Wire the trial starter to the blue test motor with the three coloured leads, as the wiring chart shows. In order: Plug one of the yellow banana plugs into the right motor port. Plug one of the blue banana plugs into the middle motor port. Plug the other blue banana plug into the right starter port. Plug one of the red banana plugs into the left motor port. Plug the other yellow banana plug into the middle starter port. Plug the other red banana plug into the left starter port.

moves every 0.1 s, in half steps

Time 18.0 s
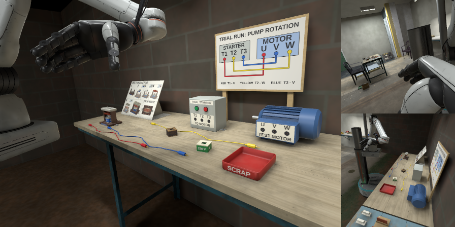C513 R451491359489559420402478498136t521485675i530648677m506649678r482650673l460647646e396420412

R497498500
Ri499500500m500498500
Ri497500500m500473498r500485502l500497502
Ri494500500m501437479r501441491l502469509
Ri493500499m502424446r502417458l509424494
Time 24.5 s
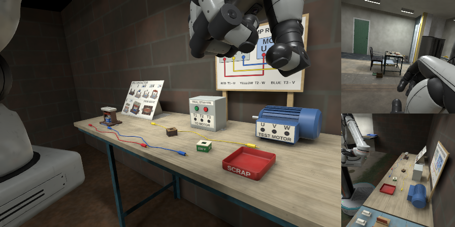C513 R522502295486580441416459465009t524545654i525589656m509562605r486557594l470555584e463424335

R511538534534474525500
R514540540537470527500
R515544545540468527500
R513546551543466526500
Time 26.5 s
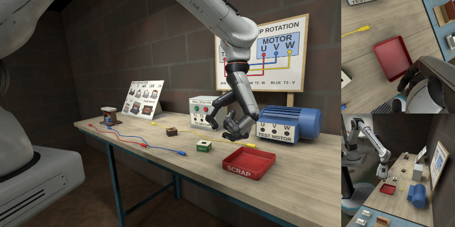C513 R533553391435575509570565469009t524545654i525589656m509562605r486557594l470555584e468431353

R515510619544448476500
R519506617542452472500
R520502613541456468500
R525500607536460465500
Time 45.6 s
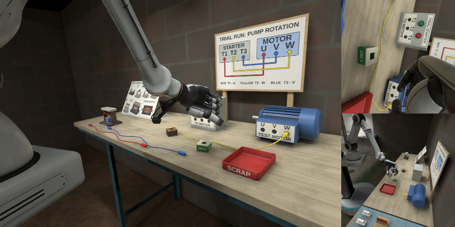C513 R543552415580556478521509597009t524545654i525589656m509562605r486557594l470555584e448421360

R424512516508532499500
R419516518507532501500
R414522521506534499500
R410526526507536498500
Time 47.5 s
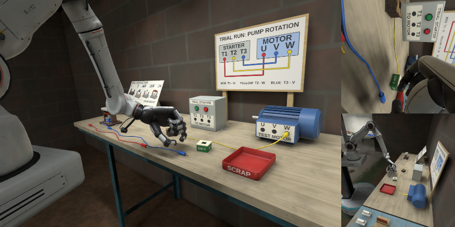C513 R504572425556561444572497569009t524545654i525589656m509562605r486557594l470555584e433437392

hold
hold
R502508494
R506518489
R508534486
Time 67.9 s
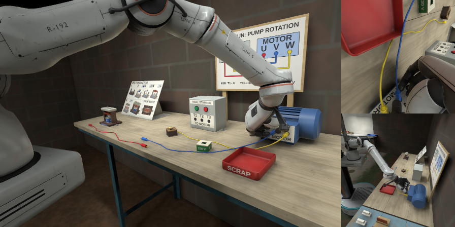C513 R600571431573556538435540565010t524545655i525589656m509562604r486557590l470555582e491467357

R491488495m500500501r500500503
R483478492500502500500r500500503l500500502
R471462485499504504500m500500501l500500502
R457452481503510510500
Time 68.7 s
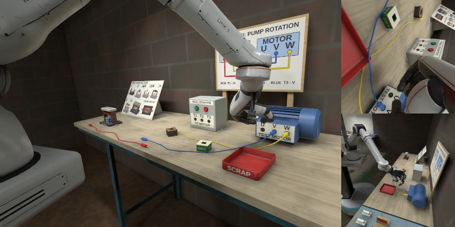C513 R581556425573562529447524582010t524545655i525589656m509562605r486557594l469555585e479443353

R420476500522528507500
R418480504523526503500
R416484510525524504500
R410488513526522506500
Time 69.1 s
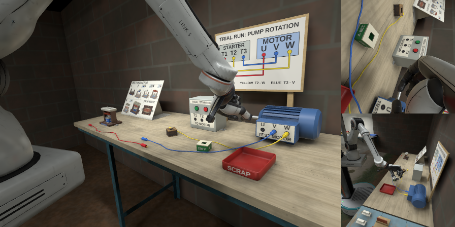C513 R564552427575561525465506593010t524545655i525589656m509562605r486557594l470555585e468431353

R412492517527520508500
R413494520527518514500
R418496519527516521500
R425498520526512526500
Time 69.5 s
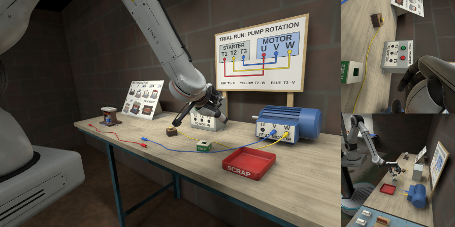C513 R545552431571565527479483596010t524545655i525589656m509562605r486557594l470555585e460426354

R435500520524506527500
R441502519522504530500
R449500519521502532500
R455500515519500533500
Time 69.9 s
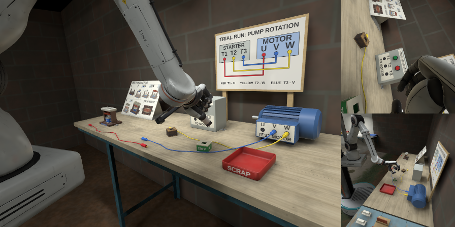C513 R532552436557574536489464592010t524545655i525589656m509562605r486557594l470555585e458425355

R462502513519500533500
R464504513518498535500
R467504512515498535500
R471502510513498536500
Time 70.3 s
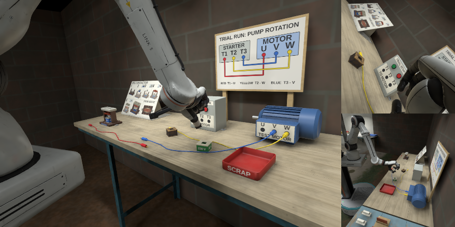C513 R524554440536581546500450587010t524545655i525589656m509562605r486557594l470555585e460426355

R471502510511498537500
R473502509507498539500
R471502510503498538500
R471502510500498538500
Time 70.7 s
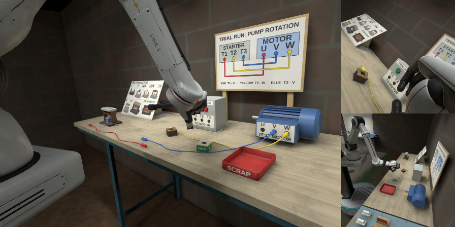C513 R516555442511586551514448584010t524545655i525589656m509562605r486557594l470555585e463428355

R470504512497498539500
R470504512493500538500
R465504515488502534500
R458504518484504533500
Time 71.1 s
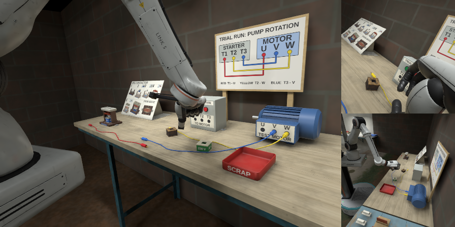C513 R508556446487588545528459587010t524545655i525589656m509562605r486557594l470555585e463429357

R450506521479506529500
R440510527476510527500
R426514535477516523500
R414518541478520518500
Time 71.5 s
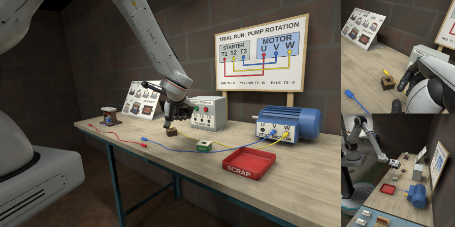C513 R496559451473590534540479589010t524545655i525589656m509562605r486557594l470555585e456426362

R407526543480522515500
R407530546486524514500
R416536541492524514500
R430540536496522515500
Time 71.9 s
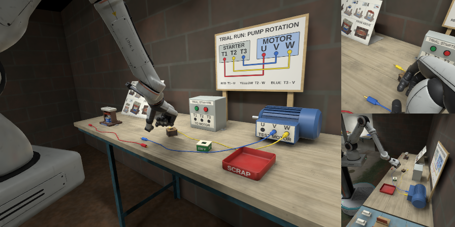C513 R474567462466589529559496581010t524545655i525589656m509562605r486557594l470555585e447425370

R452538525500518513500
R471530518503512510500
R487518507502506507500
hold
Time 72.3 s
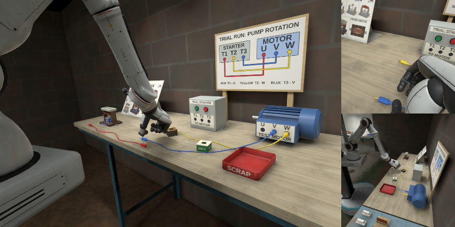C513 R468573466462587532565501576010t524545655i525589656m509562605r486557594l470555585e446429377

R500498497
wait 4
R501498498
hold
hold
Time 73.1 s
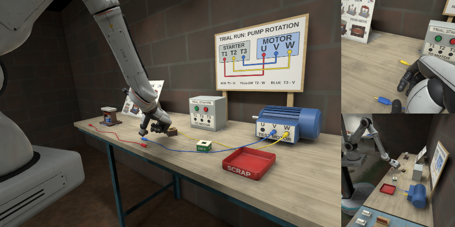C513 R468573466462587532565500576010t524545655i525589656m509562605r486557594l470555585e446429377

R492506504500502500500
R483516512
R475532518
R472542519
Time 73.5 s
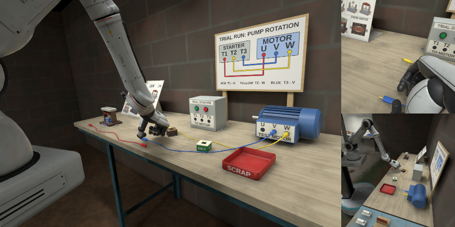C513 R466577469462587533566500575010t524545655i525589656m509562605r486557594l470555585e446432380

R479542514501502498500
R489530507
R497520500
R498512499
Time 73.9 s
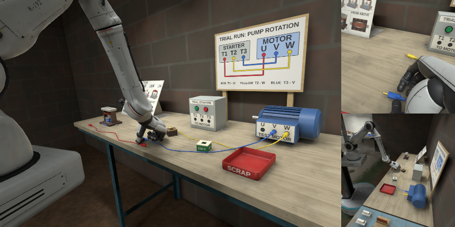C513 R463584471463587533566500575009t524545654i525589656m509562605r486557594l470555585e446437386

hold
R497508498
Rt500501500i500499500l501501499
Rt500503499i500497499m500500497r500501497l501501497
Rt500506499i500494498m500499495r500500496l501501496
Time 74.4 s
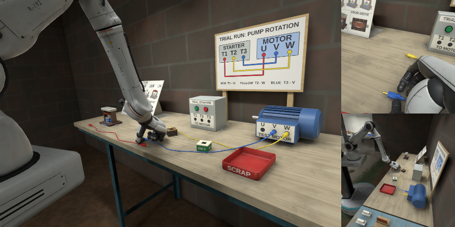C513 R463585471463587533566500575009t525545653i526588656m509562605r486557593l470556584e447437386

Rr500500496l501500496
Rm500500495r500500496l501501496
Rt499503500i500498500m500500495r500500496l501501496
Rt499503500i500498500r500501496l500501497
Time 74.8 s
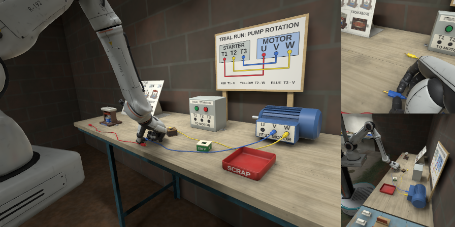C513 R463585471463587533566500575001t526550652i526583654m509561598r486557587l470557578e446437386

Rt499503500i500498500m500500496r500501496l500500497
Rt499504500i501497500m500500496r500501496l500501497
Rm500500496r500501496l500501497
Rm500501497l500501497
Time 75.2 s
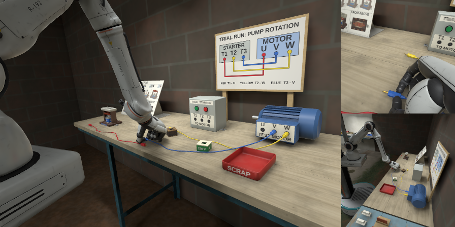C513 R463585471463587533566500575000t526551653i526582655m509561592r486558582l470558574e446437386

Rt499504499i500497499m500501497r499502498l500501498
Rm500502498r499502498
R498504499t499506499i500495499m500502499r499502499
R498496499t499510497i501491497
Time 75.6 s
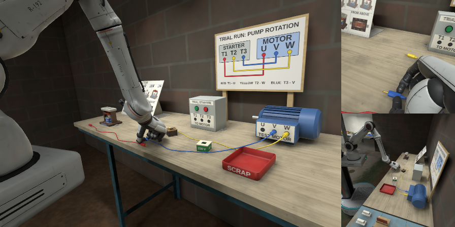C513 R463585471463587533566500575000t526551653i526581655m509564589r486560580l469559572e446437386

R501484498t500512496i502490496
R505466497500506500500t500512495i502489494
R511448496502514501500t501509497i502492497m500500499r500501499
R519442495504524501500t500507497i501493497
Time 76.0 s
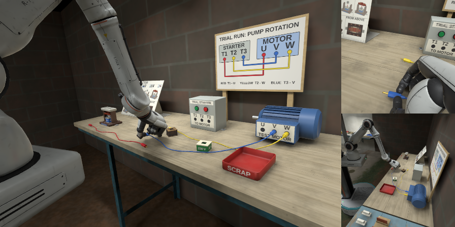C513 R465577471465586537572499570000t525552654i526581656m509564589r486561580l469559572e444433382

R526446493507532501500t501508497i501492497
R529454492510534503500t501510496i501490495
R531462494515532504500t501511495i502489494
R531470494517532504500t501512494i502488494
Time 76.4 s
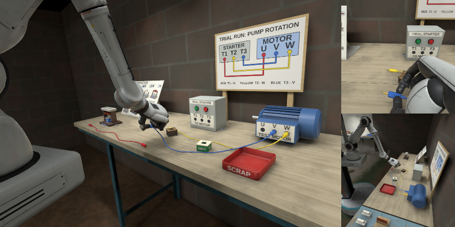C513 R472567470474581552587496549000t524552654i526581656m509564589r486561580l469559572e439427377

R532476492519532505500
R533480493520532503500t502513494
R533484493518534499500
R533486493518534497500
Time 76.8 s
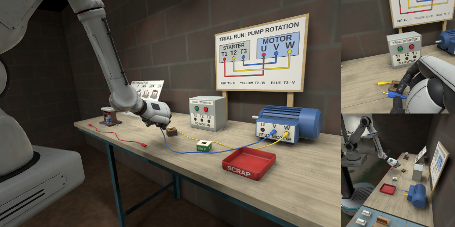C513 R480562470488573568596492526000t524552654i526581656m509564589r486561580l469559572e438427378

R536486493517534495500
R538490494512536494500
R539490496508538493500
R544492496501538493500
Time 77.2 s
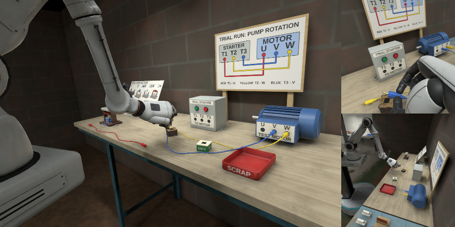C513 R489560468509567573599487499000t524552654i526581656m509564589r486561580l469559572e436429382

R547494496498538493500
R545498498492536494500
R547500499487536497500
R548500500484536500500
